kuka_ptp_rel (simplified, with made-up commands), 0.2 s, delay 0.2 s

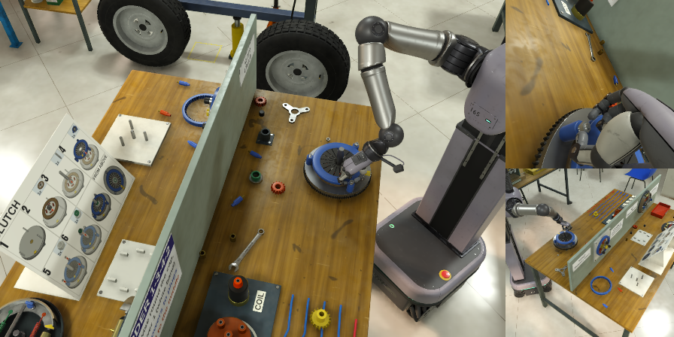R joints 115 39 35 124 41 63 -55, 463 -145 77, 4 -1 -100, 94 -35 4, 12, tips 15 22 91, 14 57 91, 6 36 62, -8 34 55. Torso joints 799. Base. Camera 1230 388 1244, -37 -51 -78, -80 60 0

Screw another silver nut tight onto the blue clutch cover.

PTP_REL {A1 2.98, A2 -1.52, A3 -5.76, A4 -6.82, A5 -6.60, A6 -24.36, A7 -11.40}
GRIP(10.1)
SET_thumb({thumb_x -0.1, thumb_y 1.8, thumb_z -0.5})
SET_index({index_x 0.5, index_y -2.3, index_z -0.7})
